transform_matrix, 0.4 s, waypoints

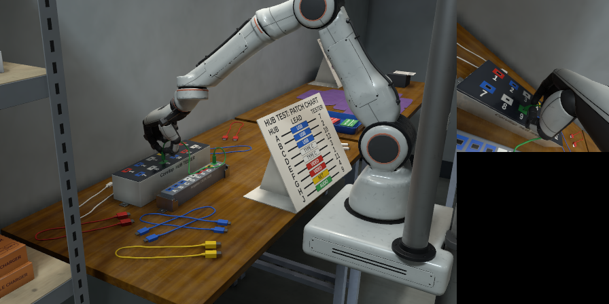R 739 8 992, 8 -24 -97, 99 -9 10, 0, tips 24 54 154, 26 79 157, 9 62 97, -14 58 86, -31 57 78. Base. Camera -219 1150 1560, 50 -79 -36, -84 -54 1
matrix: 0.110 0.991 0.077 0.739 0.967 -0.088 -0.241 0.008 -0.232 0.100 -0.968 0.992; gripper: 0.000; thumb: 0.024 0.054 0.154; index: 0.026 0.079 0.157; middle: 0.009 0.062 0.097; ring: -0.014 0.058 0.086; little: -0.031 0.057 0.078
base: 0.000 0.000 0.000

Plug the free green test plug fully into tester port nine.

matrix: 0.113 0.989 0.097 0.736 0.965 -0.086 -0.249 0.008 -0.238 0.121 -0.964 0.975; thumb: 0.026 0.064 0.150; index: 0.028 0.068 0.151; middle: 0.009 0.063 0.095; ring: -0.015 0.059 0.084; little: -0.030 0.057 0.076
